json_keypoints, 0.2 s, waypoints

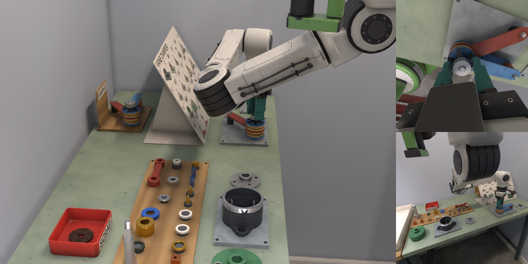R 639 -251 953, 0 0 -100, 69 -72 0, 41. Base. Camera 261 1188 1603, 33 -84 -44, -93 -37 0
{"arm": {"points": [639.1, -250.8, 1073.2, 618.0, -228.9, 953.2, 660.2, -273.0, 953.3]}, "base": [0.0, 0.0, 0.000]}

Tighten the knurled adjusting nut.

{"arm": {"points": [638.3, -251.1, 1072.9, 629.1, -246.3, 952.9, 647.6, -256.3, 952.9]}, "base": [0.1, 0.2, 0.000]}
